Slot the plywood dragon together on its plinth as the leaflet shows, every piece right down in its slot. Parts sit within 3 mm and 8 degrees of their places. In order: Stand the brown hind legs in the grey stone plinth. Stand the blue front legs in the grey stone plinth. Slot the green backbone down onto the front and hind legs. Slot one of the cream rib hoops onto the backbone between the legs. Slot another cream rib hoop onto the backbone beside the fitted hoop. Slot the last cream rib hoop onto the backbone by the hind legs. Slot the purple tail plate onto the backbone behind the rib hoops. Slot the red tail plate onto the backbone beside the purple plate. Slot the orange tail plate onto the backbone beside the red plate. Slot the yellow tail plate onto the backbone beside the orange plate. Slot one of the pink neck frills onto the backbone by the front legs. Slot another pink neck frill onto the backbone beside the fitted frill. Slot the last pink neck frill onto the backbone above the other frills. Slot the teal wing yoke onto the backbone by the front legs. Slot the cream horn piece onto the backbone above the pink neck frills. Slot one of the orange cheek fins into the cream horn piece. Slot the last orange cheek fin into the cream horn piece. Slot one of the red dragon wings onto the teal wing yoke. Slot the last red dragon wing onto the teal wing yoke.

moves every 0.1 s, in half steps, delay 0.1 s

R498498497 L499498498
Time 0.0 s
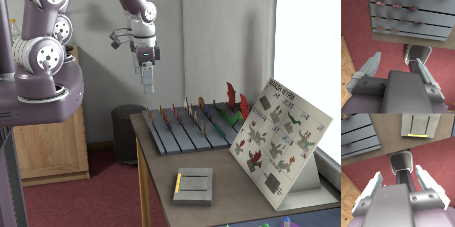C521 R479612604500600499514499401094e445502572 L465624702499600499514499401094e436509673

L499498498 B504501496
B515503484
R502500499 B529506469
B542508455
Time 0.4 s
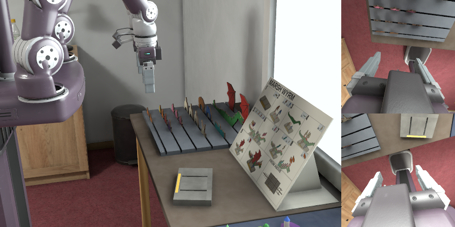C521 R481611602500600499511499401094e447502572 L471623701500600499511499401094e440509673

B552509445
B559509437
B560509435
B558509437
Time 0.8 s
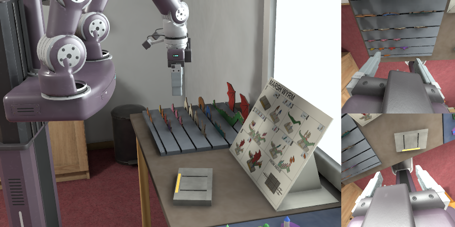C521 R506612594499600499495499400094e464502570 L512624693499600499494499400094e473509671

B551509445
B542508454
B529505468
B515503484
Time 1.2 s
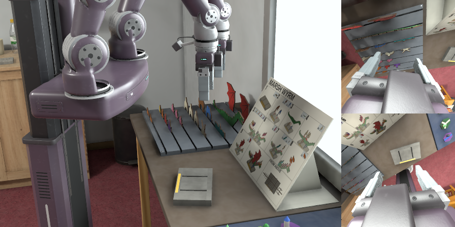C521 R525612582499600500479499402094e480502564 L546624679499600500479499402094e506509663

hold
hold
hold
hold
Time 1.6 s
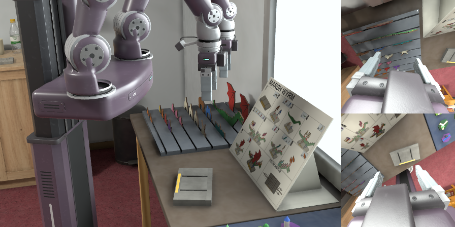C521 R526611581500600499478499402094e483502563 L548623677499600499478499403094e511509661

hold
hold
hold
hold
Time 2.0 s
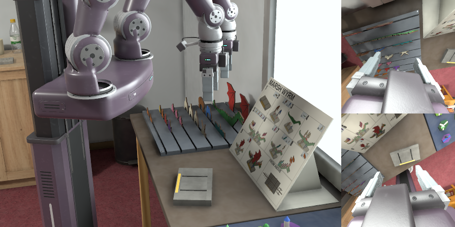C521 R527612581499600499478499402094e484502563 L549624677499600500478499403094e512509661

hold
hold
R504500468500504500500 L490508524500510500483
R509498434500510500500 L481516548500522500466
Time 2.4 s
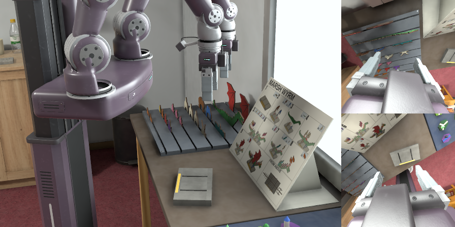C521 R527612580499600499478499402094e483502563 L549624678499600499477499403094e512509661

R509498407500514500500 L476520559500532500500
R504498393500516500500 L476518562502536499483
R496500385499516498500 L476520562502536499500
R490500384499518498500 L477520561503536500483
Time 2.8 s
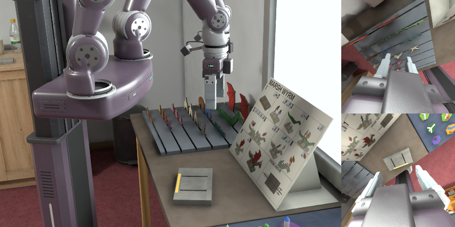C521 R529612561499600501468500405094e484501555 L544628691499600499455499411043e512513669

R483498384497518500500 L475524565503536500500
R474498386497518500500 L475526568502536499500
R465498387497518500500 L475528568502538499500
R456498391497518500500 L475526565503538500500
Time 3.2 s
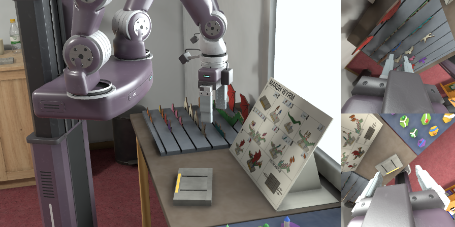C521 R525612537500600501456501410094e482500544 L540634705500600499433499425026e511518678

R449498391497518500500 L475528565503538500500
R442500396498518501500 L475532565502536499500
R432500403498518501500 L475536568502536499500
R426500408497520500500 L474540570503538500500
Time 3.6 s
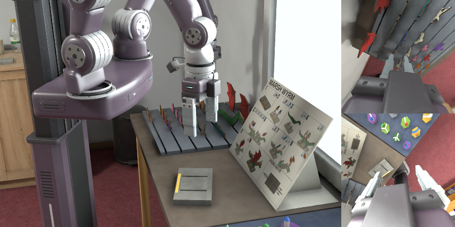C521 R515612515500600501444501417094e477499534 L535641718500600499416499446026e509525688

R418498414496520501500 L475542565503536500500
R413500420497520502500 L478544558502532499500
R407500429498520501500 L480546551502528499500
R400500434498520501500 L483552545502522499500
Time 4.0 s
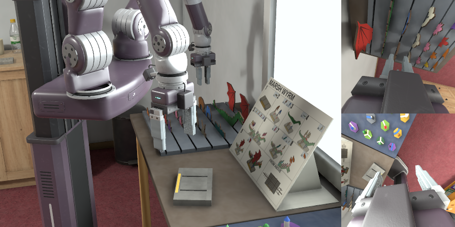C521 R499612498501600501433501426094e469499527 L530650732500600499405500469026e507535698

R396500445498520501500 L488552531503516500500
R393500451497520502500 L493546517503510500500
R390500461498520504500 L496528508
R389500469500520503500 L498508501502502499500
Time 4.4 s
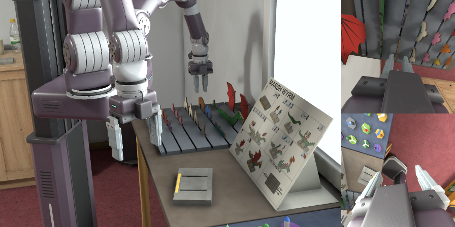C521 R477612487501600500423501436094e460498523 L528661738500600499402500479026e507546703

R400500481500518503500 L500498500
R419500490500516503500
R452498495
R482498498
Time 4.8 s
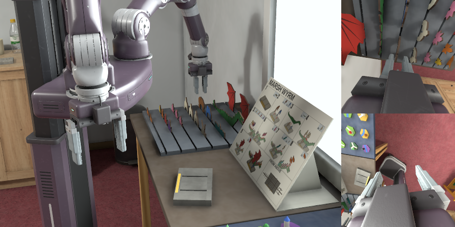C521 R459612483501600501416501446094e451497521 L528661738500600500402500480026e507547704

R496500498
hold
hold
hold
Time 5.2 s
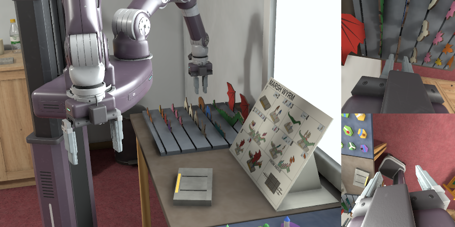C521 R458612483500600500416500446094e450497522 L528661738500600500402500480026e507547704

L499496498
R498500497
hold
L499498498
hold
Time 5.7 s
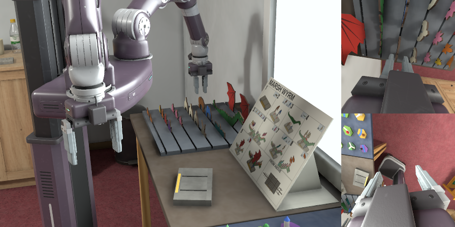C521 R458612483500600500416500446094e450497521 L528661738500600500402500480026e507547704

hold
L502516496
L504534495498500501500
L504540495
L502534499
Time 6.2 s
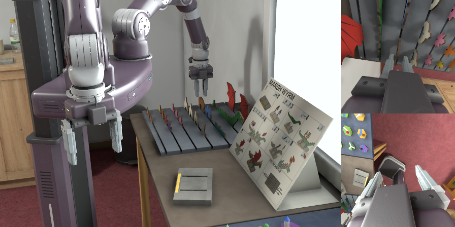C521 R458612483500600500416500446094e450497521 L529666737499600499402499480026e507550704

L499526498
L497516500
L499510498
hold
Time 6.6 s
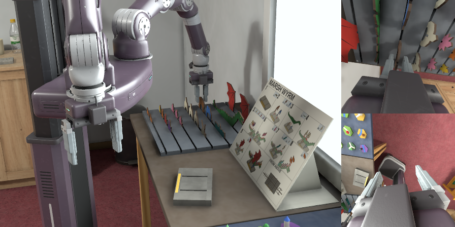C521 R458612483500600500416500446094e450497521 L529671737499600499402499480026e508556705

L500500500
L500500500500500500474
L499500498
hold
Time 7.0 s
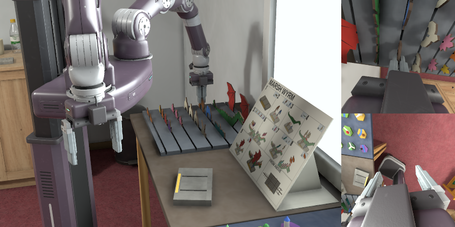C521 R458612483500600500416500446094e450497521 L529672737499600499402499480004e508557705

hold
L499494498
L499478498
L498454497
L499428486500496500500
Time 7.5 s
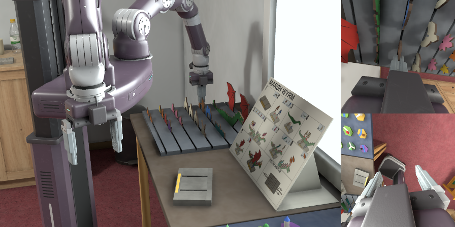C521 R458612483500600500416500446094e450497521 L529671737500600499402499480004e508555705

L501414467500492500500
L499426437500486500500
L499444410500480500500
L500468391498476501500
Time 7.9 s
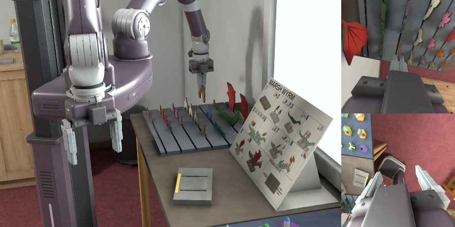C521 R458612483500600500416500446094e450497521 L529655731500600500403500474004e507539699

L500484384497474500500
L500496384497474500500
L497500384497474500500
L496500385497474500500
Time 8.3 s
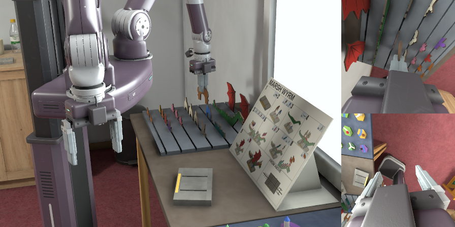C521 R458612483500600500416500446094e450497521 L529651707500600501410500457004e511529687

L496500382497472500500
L495500380498472501500
L493500381498474501500
L493500384499474498500
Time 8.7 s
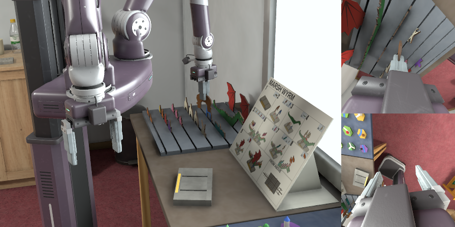C521 R458612483500600500416500446094e450497521 L528651683500600500420500440004e516525674

Re500498500 L490500384499474498500e508496413
Re500498500 L490498387498474501500e489500402
L491496385498474501500
L491496385497472500500
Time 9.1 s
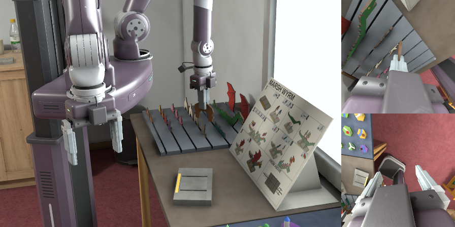C521 R458612483500600500416500446094e450497521 L526651659500600501433501426004e520524657

L488496385496472501500
L486496385496474501500
L486496385496474501500
L486498385497474500500
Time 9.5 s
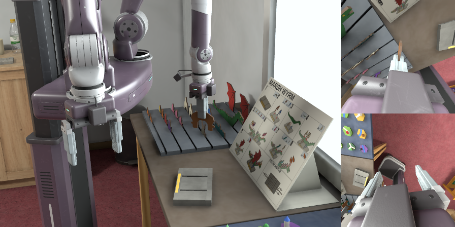C521 R458612482500600500416500446094e450497521 L524651635500600501449501414004e516524635

L483498384497474500500
L480498384496472501500
L480498384496472501500
L480504386496474501500
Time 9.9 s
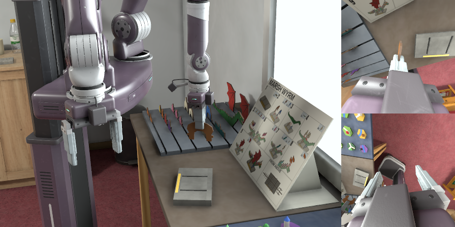C521 R458612482500600500416500446094e450497521 L520651611501600501467502406004e513524614

L479512389496474501500
L481530398497476502500
L485548415498480501500
L492554444497488500500
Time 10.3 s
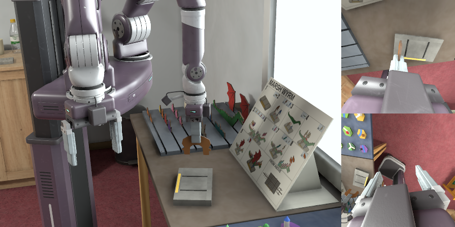C521 R458612482500600500416500446094e450497521 L516655589500600501485501401004e510528594

L497548472
L497528490497498500500
hold
hold
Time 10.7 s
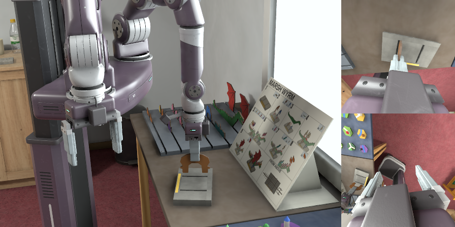C521 R458612482500600501416500446094e450497521 L514664581500600500491500400004e509538588

hold
hold
L500500503
L499502506
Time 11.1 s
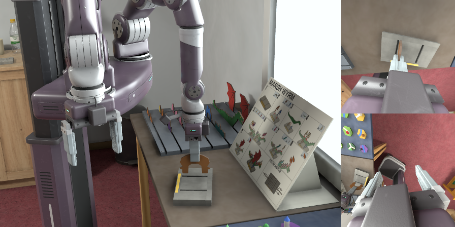C521 R458612482500600501416500446094e450497521 L514664581500600500491500400004e509538588

L497506510500502497500
L495506511498502494500
L496504508499500491500
L496504505500500493500
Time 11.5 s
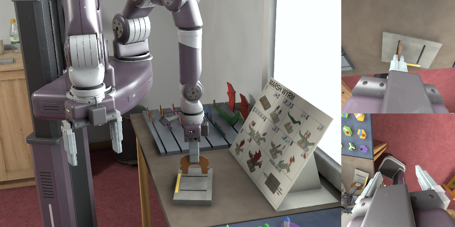C521 R458612482500600501416500446094e450497521 L514666582502600500490500400004e507539590

L498506501
L500508500
L500512503
L500510503
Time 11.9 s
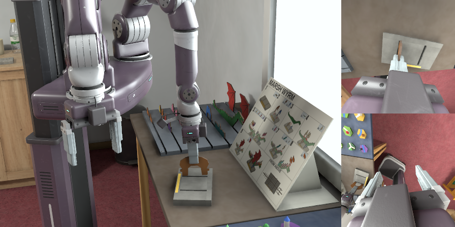C521 R458612482500600501416500446094e450497521 L514667582505600500490500400004e505540590

L497504502
L497502502498500501500
L500502503500500507500
L502506503501500509500
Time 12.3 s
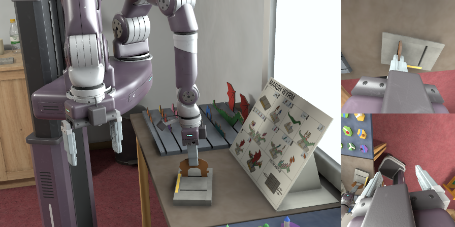C521 R458612482500600501416500446094e450497521 L513669582505600499490500400004e505542591

L501510502500500507500
L501512502501500504500
L501512502
L501510502
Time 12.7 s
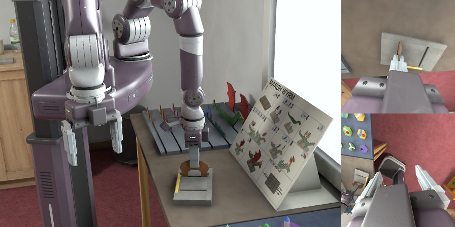C521 R458612482500600501416500446094e450497521 L514671582500600500490500400004e509544589

hold
hold
hold
L500504503500500500510
L500504503500500500509
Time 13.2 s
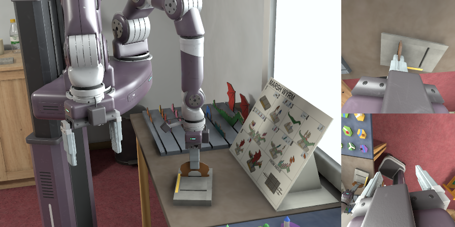C521 R458612482500600501416500446094e450497521 L514671582500600500490500400004e509545589

hold
hold
L498484501
L498458501
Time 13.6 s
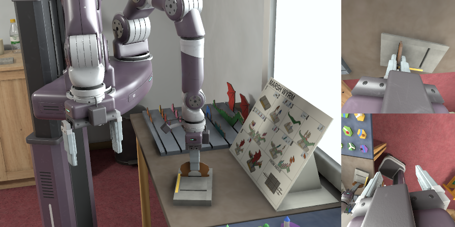C521 R458612482500600501416500446094e450497521 L514672582499600500490500400013e509545589

L500442503
L500438507500498500500
L503446525500490500500
L509460550500480500500
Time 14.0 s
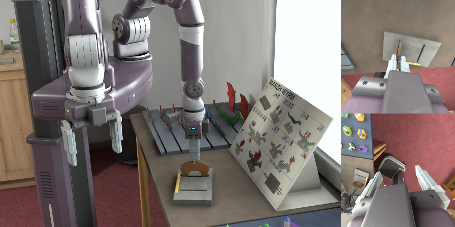C521 R458612482500600501416500446094e450497521 L514662583500600500491500400013e509535590

L513474572500470500500
L516486587500464500500
L517494592500462500500
L516498594502462499500
